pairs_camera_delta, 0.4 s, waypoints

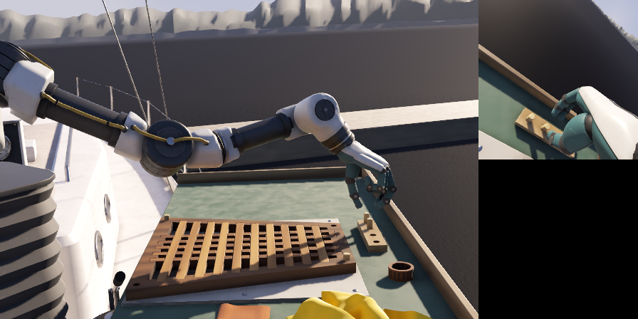R 271 89 1283, 5 97 22, 100 -4 -4, 25, tips 15 27 124, 24 66 125, 7 67 125, -10 40 66, -22 39 60. Base. Camera 448, -5 -98 -21

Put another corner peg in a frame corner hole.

position x=+3 y=+35 z=+8 rotation rx=+0.0 ry=+0.0 rz=+0.3 grip=+1 thumb thumb_x=+0 thumb_y=+0 thumb_z=+0 index index_x=+0 index_y=+0 index_z=+0 middle middle_x=+0 middle_y=+0 middle_z=+0 ring ring_x=+0 ring_y=+0 ring_z=+0 little little_x=+0 little_y=+0 little_z=+0 | base forward=+0 left=+0 turn_left=+0.0
